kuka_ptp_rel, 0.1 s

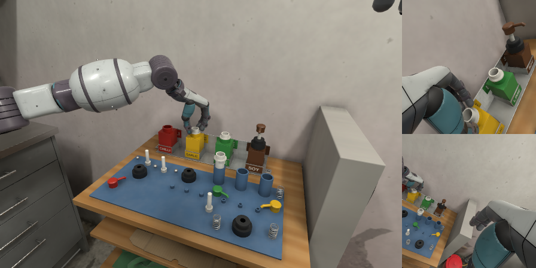R joints 131 70 -52 122 -88 108 -130, 520 -330 509, 0 0 -100, 100 0 0, 119, tips 21 -14 152, 30 130 154, 6 130 155. L joints 99 31 -67 82 56 -66 23, 918 83 128, 5 3 -100, -91 40 -4, 33, tips 21 -31 153, 30 -83 154, 6 -84 154. Torso joints 451. Camera 255 -270 472, 80 40 -44, 46 -89 2

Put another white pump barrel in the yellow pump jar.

L: GRIP(34.8)
L: SET_thumb({thumb_x -0.2, thumb_y -2.4, thumb_z 0.0})
L: SET_index({index_x 0.0, index_y 0.9, index_z 0.0})
